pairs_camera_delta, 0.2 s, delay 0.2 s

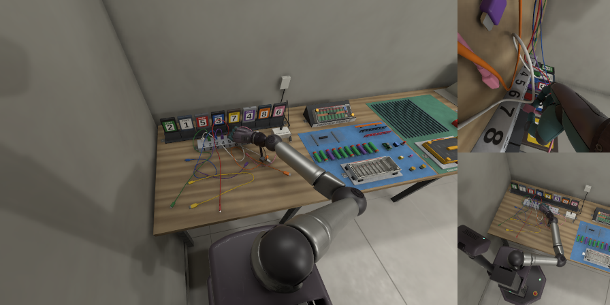R 32 -106 966, -28 -45 85, -96 14 -24, 4, tips 21 33 107, 18 59 108, 7 45 62, -10 43 56, -22 41 51. Base. Camera 762, 0 -61 -79

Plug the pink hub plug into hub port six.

position x=+0 y=+0 z=+1 rotation rx=+0.1 ry=+0.0 rz=+0.0 grip=-4 thumb thumb_x=+0 thumb_y=+10 thumb_z=-5 index index_x=+2 index_y=-9 index_z=-5 middle middle_x=+0 middle_y=+0 middle_z=-1 ring ring_x=+0 ring_y=+0 ring_z=-1 little little_x=+0 little_y=+1 little_z=-1 | base forward=+0 left=+0 turn_left=+0.0
